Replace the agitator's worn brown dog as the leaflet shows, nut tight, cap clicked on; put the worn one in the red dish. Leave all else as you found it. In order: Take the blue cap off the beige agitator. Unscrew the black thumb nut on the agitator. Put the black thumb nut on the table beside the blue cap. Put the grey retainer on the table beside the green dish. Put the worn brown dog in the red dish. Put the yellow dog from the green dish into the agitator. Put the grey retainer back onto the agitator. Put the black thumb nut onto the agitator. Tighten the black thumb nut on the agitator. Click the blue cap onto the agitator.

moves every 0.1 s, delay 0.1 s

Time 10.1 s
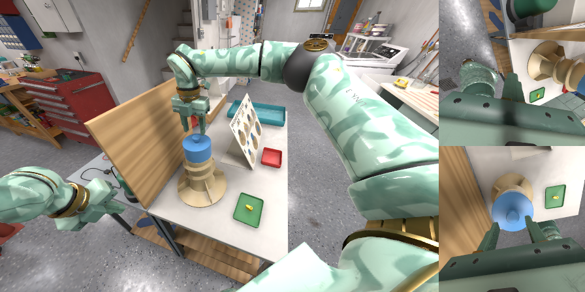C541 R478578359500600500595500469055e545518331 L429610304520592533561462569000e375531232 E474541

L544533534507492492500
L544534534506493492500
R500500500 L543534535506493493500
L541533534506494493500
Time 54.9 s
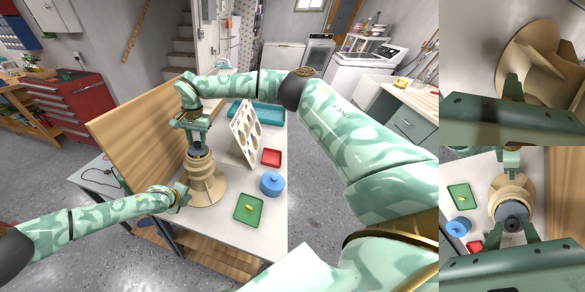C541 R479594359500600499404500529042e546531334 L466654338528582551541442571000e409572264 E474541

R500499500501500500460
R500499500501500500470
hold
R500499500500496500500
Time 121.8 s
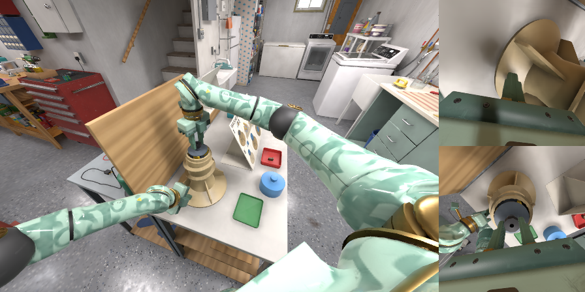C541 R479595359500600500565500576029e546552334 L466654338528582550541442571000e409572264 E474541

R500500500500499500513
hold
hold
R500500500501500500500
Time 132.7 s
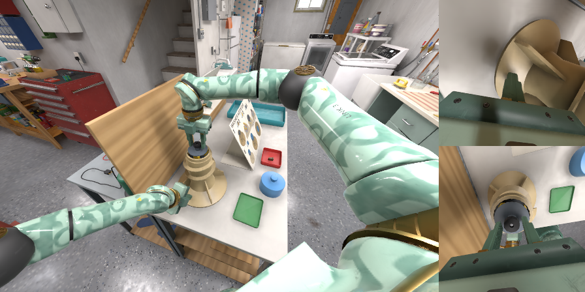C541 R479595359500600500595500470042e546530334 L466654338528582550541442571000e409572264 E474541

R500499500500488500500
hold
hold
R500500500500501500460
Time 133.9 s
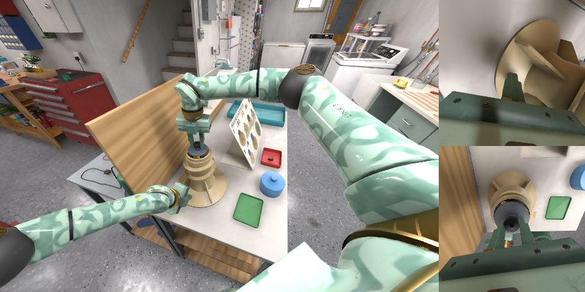C541 R479595359500600500599500487029e546530334 L466654339528582550541442571000e409572264 E474541

R500500500500553500500
R500500500500553500500
R500500500500554500500
R501500499500553500500
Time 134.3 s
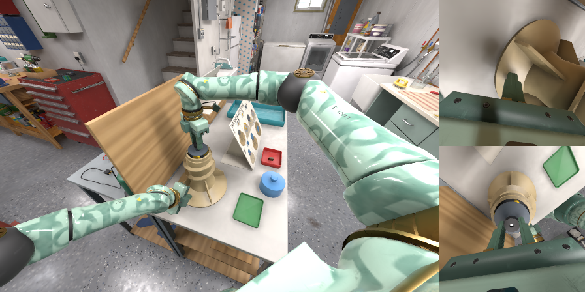C541 R479594359500600500555500417029e546532334 L466654338528582550541442571000e409572264 E474541

R501500499500553500500
R501500499500553500500
R501500499501553500500e501509501
R501500499501553500500
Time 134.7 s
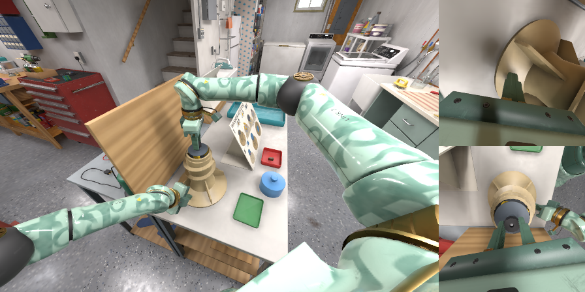C541 R479594359500600500481500402029e547534334 L466654338528582550541442571000e409572264 E474541

R501500499501554500500
R501500499501553500500
R501500499501553500500
R501500498501553500500
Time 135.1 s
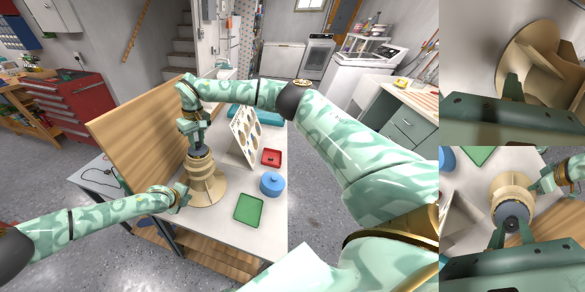C541 R479595359500600499418500443029e547537335 L466654338528582550541442571000e409572264 E474541

R500500498501554500500
R500500498500553500500
R500500498500553500500
R500500498500553500500
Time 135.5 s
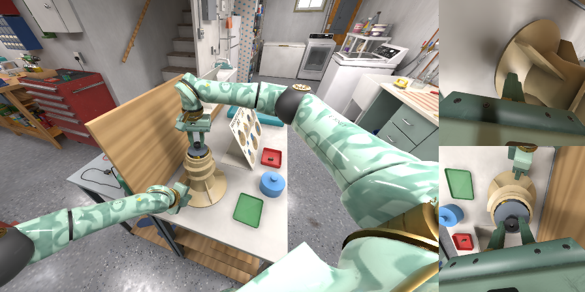C541 R479595359500600500400500507029e547540335 L466654338528582550541442571000e409572264 E474541

R500500498500553500500
R500500499500553500500e501512499
R500500499500553500500
R500500499500553500500
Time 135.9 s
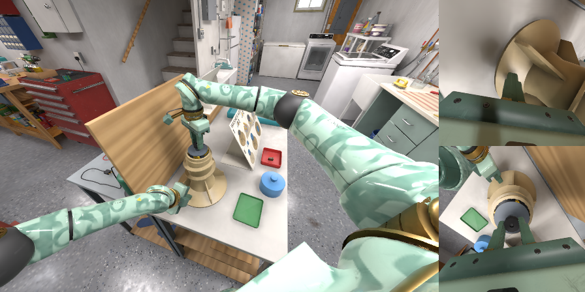C541 R479595359500600499441501581029e547544335 L466654338528582550541442571000e409572264 E474541

R500500499501553500500
R500500499501553500500
R500500499501553500500
R500500499501550500500
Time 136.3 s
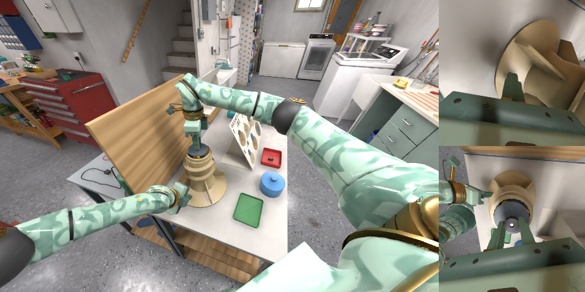C541 R479595359500600499514501599029e547548334 L466654338528582550541442571000e409572264 E474541

R500500500501531500500
R500500500501512500500
hold
hold
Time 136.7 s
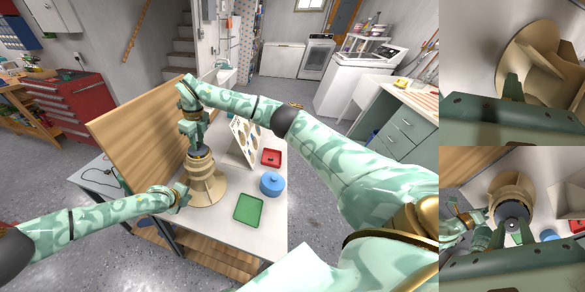C541 R479595359500600499557500582029e546551334 L466654338528582550541442571000e409572264 E474541

R500500500501500500513
hold
hold
hold
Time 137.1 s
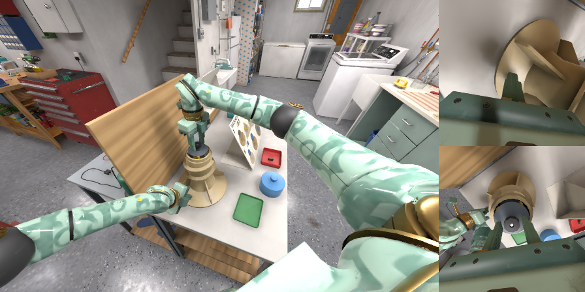C541 R479595359500600500558500582041e546551334 L466654338528582550541442571000e409572264 E474541

R500500500500496500500
R500500500500478500500
R500499500500459500500
R500499500500448500500
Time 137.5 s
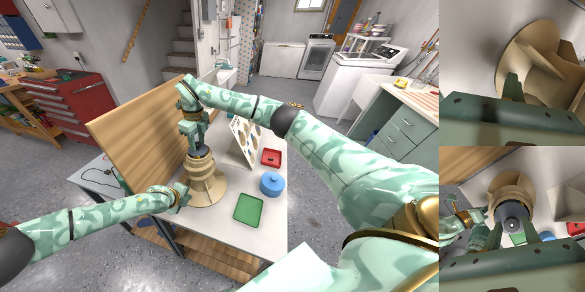C541 R479595359500600500547500588042e546550334 L466654339528582550541442571000e409572264 E474541

R500500499500446500500
R500499500500446500500
R500499500500446499500
R500499500500447499500e500493500
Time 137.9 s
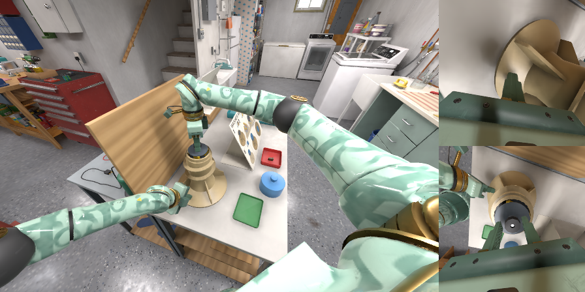C541 R479595359500600500472500596042e547546335 L466654339528582550541442571000e409572264 E474541

R500500500500446500500
R500500500499446500500
R500500500500446500500
R500499499500446500500
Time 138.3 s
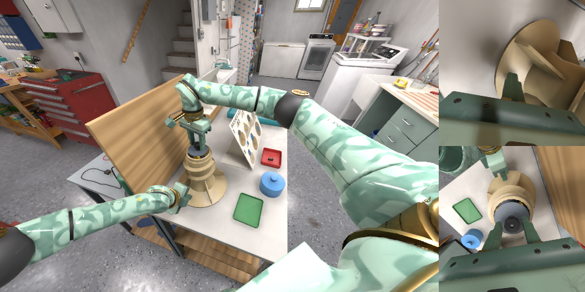C541 R479595359500600500413500549042e547542335 L466654339528582550541442571000e409572264 E474541

R501499500500446500500
R500499500500446500500
R500500500500447500500
R499500500500446500500
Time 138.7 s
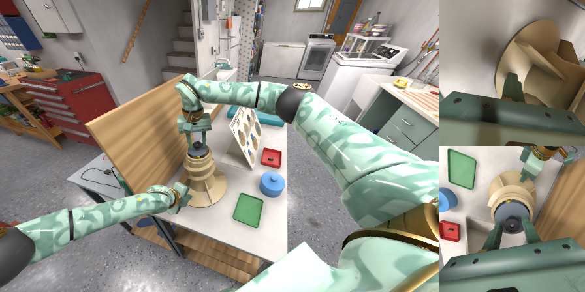C541 R479595359500600500404500473042e547539335 L466654339528582550541442571000e409572264 E474541

R500500500500446500500
R500499500500446500500
R500499500500446500500
R500500499500446499500
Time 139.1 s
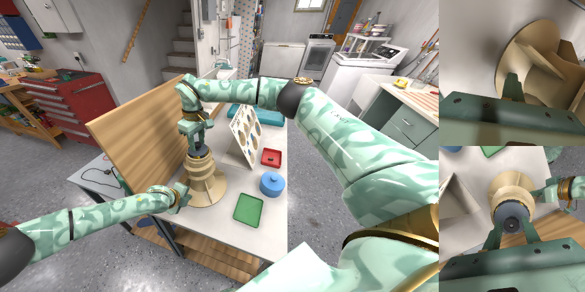C541 R479595359500600500443500418042e547535335 L466654339528582550541442571000e409572264 E474541

R500500500500446500500
R500500500500446500500
R500499500500446500500
R500499499500446500500
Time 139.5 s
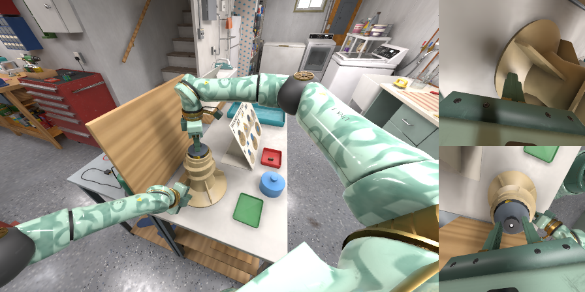C541 R479595359500600500527500404042e547533334 L466654339528582550541442571000e409572264 E474541

R500500500500450499500e498499500
R500500500500468499500
R500500500499488500500
hold
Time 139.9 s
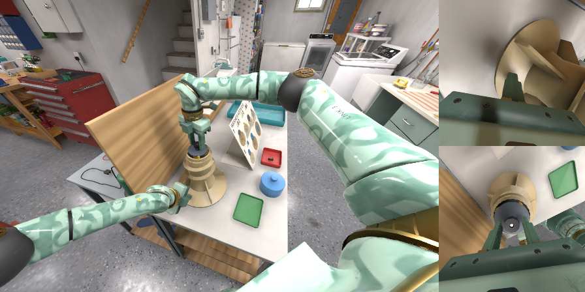C541 R479595359500600500581500441042e546531334 L466654338528582550541442571000e409572264 E474541

R500499500500500500500
hold
R500500499500500500460
R500500499500500500460
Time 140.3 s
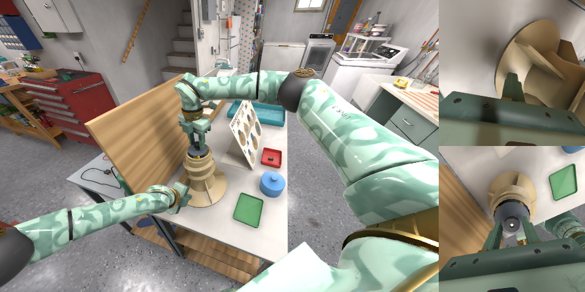C541 R479595359500600500582500443042e546531334 L466654338528582550541442571000e409572264 E474541

R500500500500500500461
hold
R500499500500504500500
R500500500500523500500
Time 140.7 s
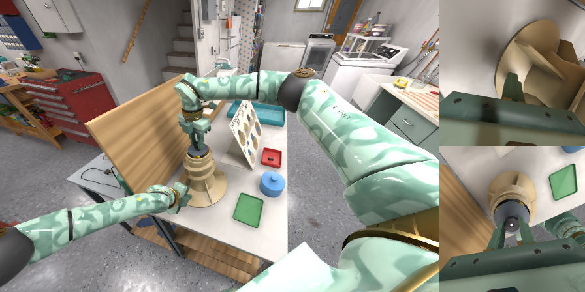C541 R479595359500600500582500443029e546531334 L466654338528582550541442571000e409572264 E474541

R500500500500544500500
R500500500500555500500
R501500500500557500500
R501500500500558500500
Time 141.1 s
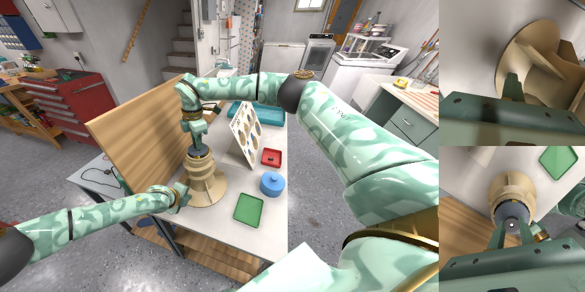C541 R479595359500600500542500409029e546532334 L466654338528582550541442571000e409572264 E474541

R501500499500557500500
R501500499501557500500
R501500499501557500500 L500502499
R501500499501558500500
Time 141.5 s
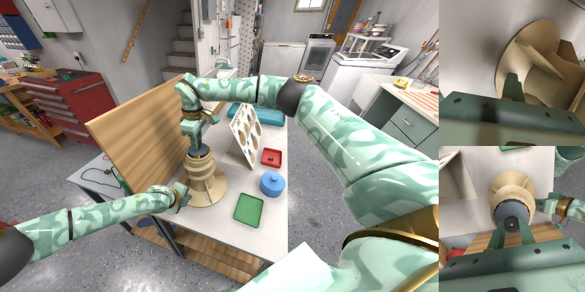C541 R479595359500600500462500408029e547535334 L466654338528582550541442571000e409572264 E474541

R501500499501557500500
R501500499501557500500
R501499498501557500500
R500499498501557500500e501512500
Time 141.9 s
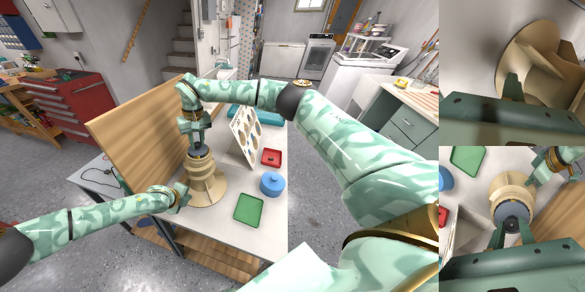C541 R479595359500600499406500466029e547537335 L466654338528582550541442571000e409572264 E474541

R500500498501557500500
R500500498501557500500
R500500499500556500500
R500500499500551500500
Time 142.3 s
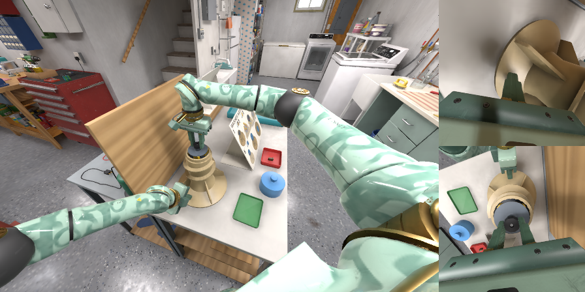C541 R479595359500600500411500546029e547542335 L466654338528582550541442571000e409572264 E474541

R499500499500545501500
R499500499500537501500
R499499499500529500500
R499499499500522500500
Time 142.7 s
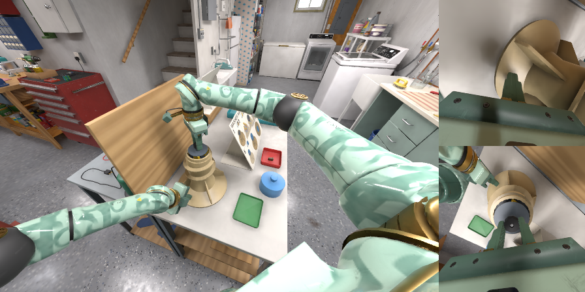C541 R479595359500600500451500587029e547545335 L466654338528582550541442571000e409572264 E474541

R499499500500517501500
R499499501500511501500
hold
hold
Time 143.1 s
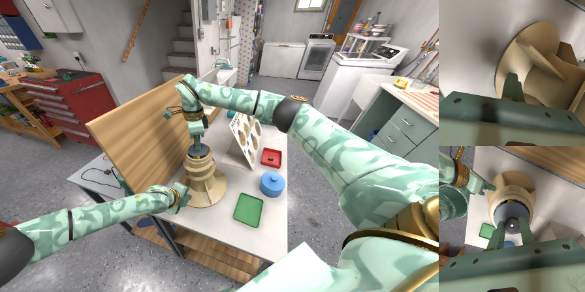C541 R479595359500600500476500597029e547546335 L465654339528582550541442571000e409572264 E474541

R500500501501502500525
hold
hold
hold
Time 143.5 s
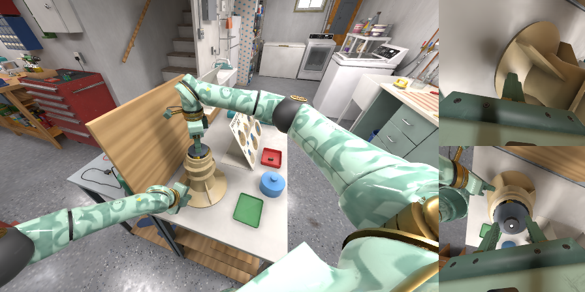C541 R479595359500600500477500597054e547546335 L465654338528582550541442571000e409572264 E474541

R501498500
R501493500 L501498497
R501487500 L499492494
R504482499500499500500 L495483489
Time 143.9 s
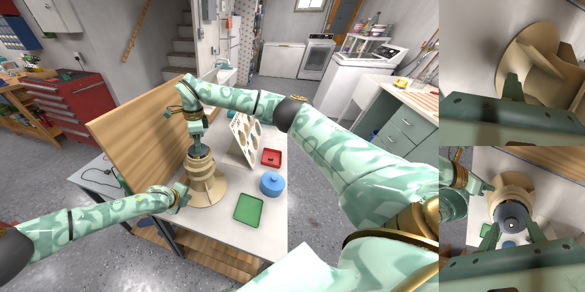C541 R479594359500600500478500598054e547546335 L466654338528582550541442571000e409572264 E474541

R509481498500497500500 L491476484499500500500
R523488497500493500500 L488469478495500502500
R537499497499489500500 L486465471490500506500e480461500
R551509497499484500500 L486466462482500511500e488449507
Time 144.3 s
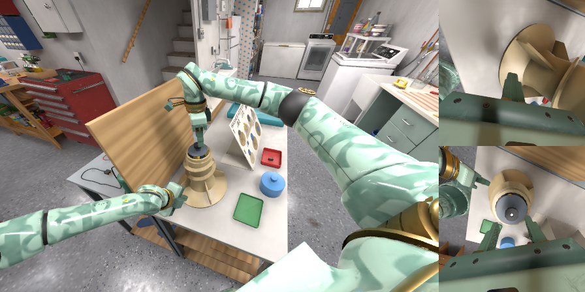C541 R482588359500600501475499597054e552542335 L463647333528582549541443572000e401566261 E474541

R560516496499479500500 L485470454475500514500e498446511
R563521495500474499500 L486475451474500514500e505452511
R562524495500472499500 L488480453477500513500
R560526495499470499500 L490486459481500511500
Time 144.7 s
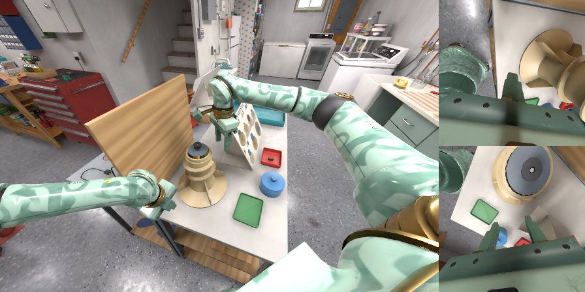C541 R503592358500600500451500587054e575544332 L457633317514596526547470583000e398546264 E474541

R560528496499469499500 L493490467486501508500
R559529496500470500500 L496494478491500505500
R558530495500471500500 L497497486495500503500
R556532495500472500500 L499499492
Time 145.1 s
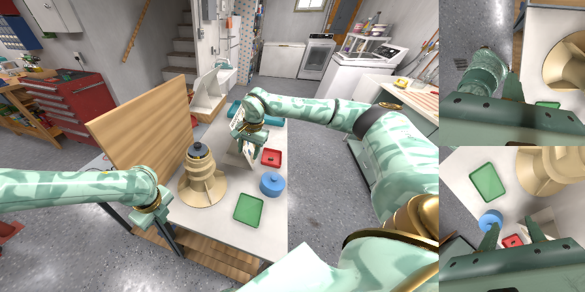C541 R529604356500600500419500558054e596547323 L453628302502600504549496587000e400537265 E474541

R555534496500473499500
R550535497500477499500 L500500499499500500500
R543535497500481499500
R530533497500487500500 L500499500
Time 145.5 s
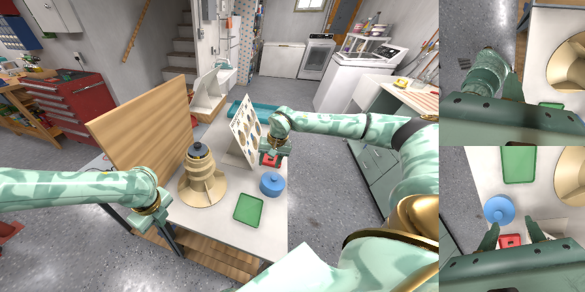C541 R554619355500600500402500518054e610548312 L453627299500600500549500587000e400537265 E474541

R519529498500492500500
R508521499500496500500
R503513500
R500506500 L500500500
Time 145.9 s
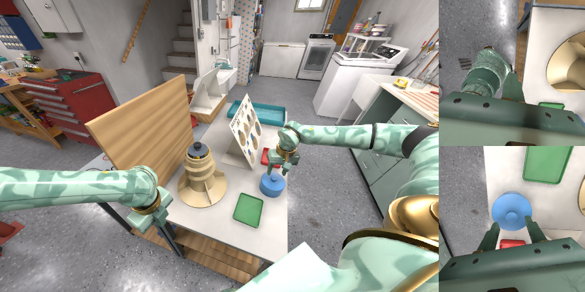C541 R563632354500600500400500504054e613549308 L453627299500600500549500587000e400537265 E474541

hold
hold
R500500500
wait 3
R500505500 L500500499500500500540
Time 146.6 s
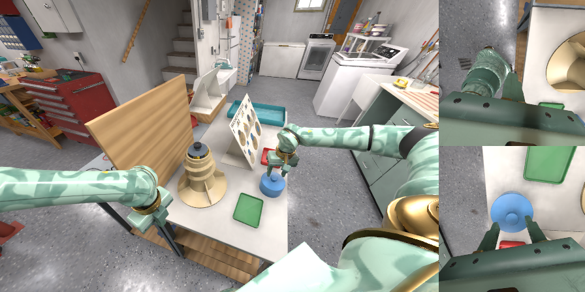C541 R564634354500600500400500504054e613550309 L453627299500600500549500587000e400537265 E474541

R500510500 L500500499500500500540
R500509500 L500500500500500500540
R500505500 L500499500500500500524
R500506500
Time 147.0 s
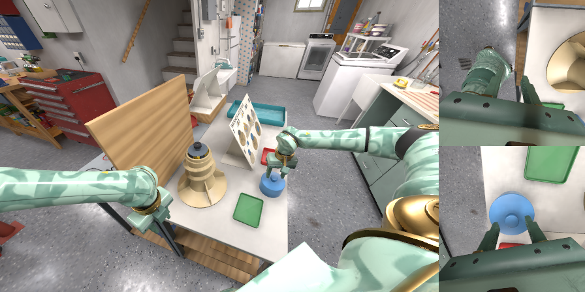C541 R564637354500600500400500504054e612551309 L453627299500600500549500587054e400537265 E474541

R500510500
R500511500
R500510499
R500507499
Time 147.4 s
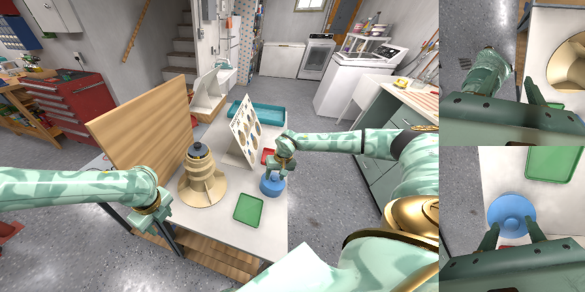C541 R563641354500600500400500504054e611552310 L453627299500600500549500587055e400537265 E474541

R500503500
R500501500
R500500500
hold
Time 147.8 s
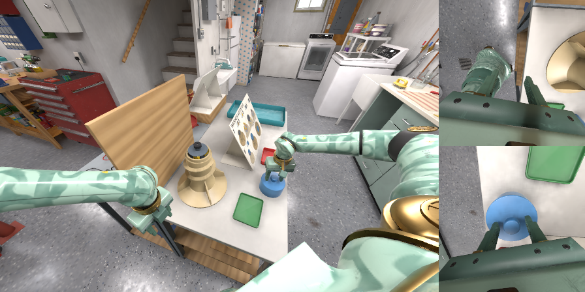C541 R564642354500600500400500504054e611553311 L453627299500600500549500587055e400537265 E474541

hold
hold
R500499500500500500460
R500499499500500500460
R500500499500500500460
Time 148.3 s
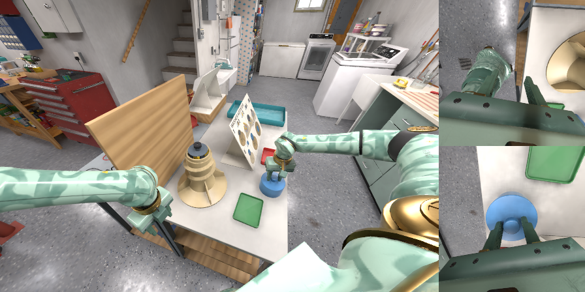C541 R564642354500600500400500504031e611553311 L453627299500600500549500587055e400537265 E474541

hold
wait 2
R500494500
R499486500
R496473500
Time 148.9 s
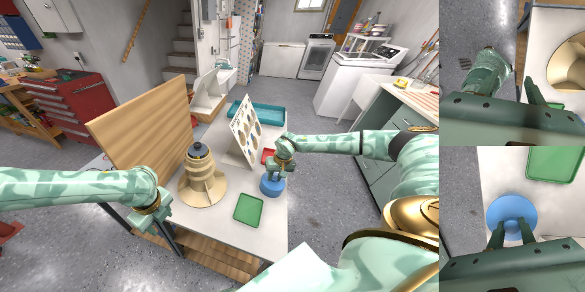C541 R564642354500600500400500504030e611553310 L453627299500600500549500587055e400537265 E474541

R492462500500499500500
R481452501500497500500
R471447501500497500500
R463445501500496500500e487487515
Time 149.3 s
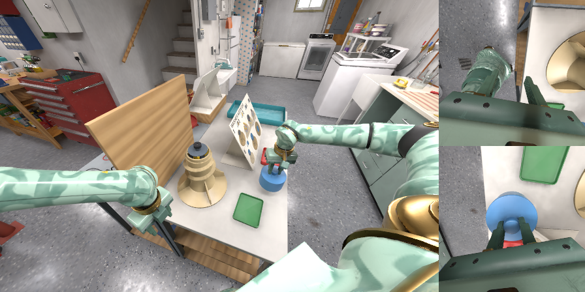C541 R561630355500600500400500503030e612549310 L453627299500600500549500587055e400537265 E474541

R459445501499495500500e482487519
R457445502499495500500
R456446502499495500500
R455447502500495500500
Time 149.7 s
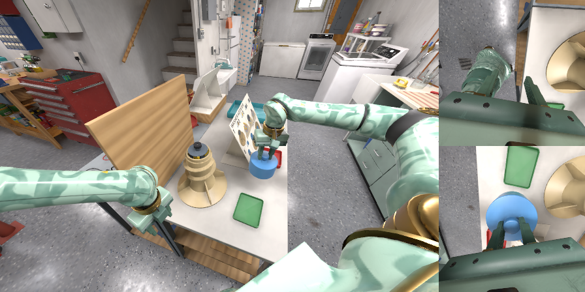C541 R546607355500600500400500497030e605544317 L453627299500600500549500587055e400537265 E474541

R455449502500495500500
R455451502500495500500
R456453502500495500500
R460459501
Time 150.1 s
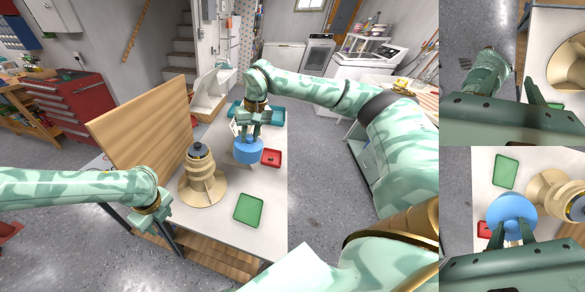C541 R527586356500600500401500490030e591537326 L453627299500600500549500587055e400537265 E474541

R466468501501498500500
R473479501500498500500
R480489500
R489498500500499501500
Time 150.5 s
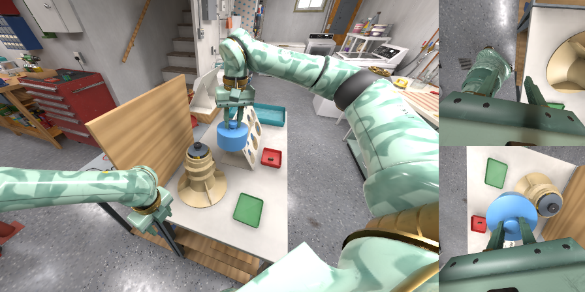C541 R512570357501600500401501485030e576529331 L453627299500600500549500587055e400537265 E474541

R497505500
hold
R501502499
hold
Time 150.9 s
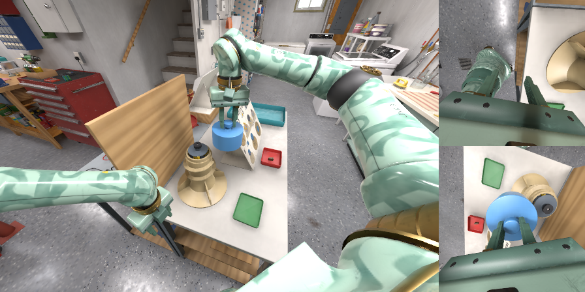C541 R507570357500600500401500484030e574529332 L453627299500600500549500587055e400537265 E474541

hold
R500499500
hold
hold
